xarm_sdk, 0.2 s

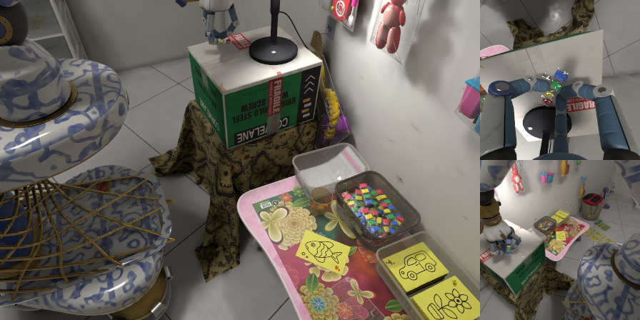R 508 214 623, -1 0 -100, 61 80 0, 14, tips 0 -26 134, 7 6 133, -7 6 133. Camera 257 -671 1089, 22 65 -72, 94 -35 -3
arm.set_servo_cartesian([508.3, 214.1, 622.9, -179.7, -0.2, 142.7])
arm.set_gripper_position(82)
arm.move_thumb(0.0, -26.3, 134.2)
arm.move_index(6.8, 6.1, 133.2)
arm.move_middle(-6.9, 6.2, 133.2)

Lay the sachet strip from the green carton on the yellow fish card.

arm.set_servo_cartesian([505.4, 206.8, 624.7, -179.7, -0.3, 142.7])
arm.set_gripper_position(3)
arm.move_thumb(0.0, -18.5, 130.5)
arm.move_index(2.2, 1.4, 129.2)
arm.move_middle(-2.9, 1.4, 129.2)
